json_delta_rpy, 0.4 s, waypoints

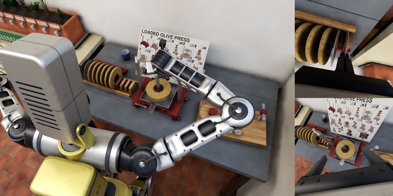R 461 -170 342, 54 20 -82, 35 -94 0, 110. L 596 369 124, 63 -11 -77, 17 99 0, 3. Base. Camera -142 -334 999, 55 22 -81, 25 -96 -9

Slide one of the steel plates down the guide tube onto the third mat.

{"right": {"position": {"x": 0.2, "y": -0.4, "z": 0.4}}, "left": {"position": {"x": 0.3, "y": -0.2, "z": 5.0}, "rotation": {"roll": 0.1, "pitch": -0.1, "yaw": 0.0}, "grip": 0.00}, "base": {"forward": -0.1, "left": 0.1, "turn_left": 0.0}}
